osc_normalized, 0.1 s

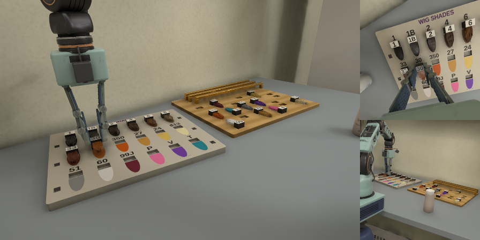R 635 282 53, 0 0 -100, -19 -98 0, 23. Base. Camera 156 405 275, 73 -56 -40, -62 -78 -4

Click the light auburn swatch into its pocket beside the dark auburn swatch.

[0.000, 0.000, -0.010, 0.000, 0.000, 0.000, 1.00, 0.000, 0.000, 0.000]
